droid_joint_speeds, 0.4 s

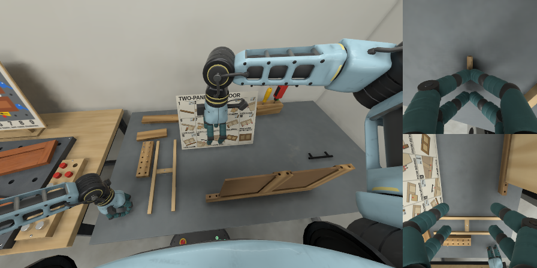R joints 115 32 -104 108 -70 83 71, 417 -77 305, 0 0 -100, -100 -1 0, 56, tips 19 -36 131, 19 36 131, -19 36 131, -19 -36 131. L joints 62 81 -107 124 -116 58 -14, 271 307 19, -9 -5 -99, 44 -90 0, 0, tips 19 6 130, 19 -5 129, -19 -7 130, -19 6 130. Torso joints 769. Base. Camera 128 -7 663, 62 -7 -78, -10 -99 0

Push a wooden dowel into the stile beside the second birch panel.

[0.00, 0.00, 0.00, 0.00, 0.00, 0.00, 0.00, 0.50, 0.000, 0.000, 0.000, 0.000, 0.000, 0.000, 0.000, 0.000, 0.000, 0.000, 0.000, 0.000, 0.00, 0.00, 0.00, 0.00, 0.00, 0.00, 0.00, 1.00, 0.001, 0.005, 0.002, 0.000, -0.005, 0.003, 0.000, -0.006, 0.005, 0.000, 0.006, 0.005, 0.000, 0.000, 0.000, 0.000]
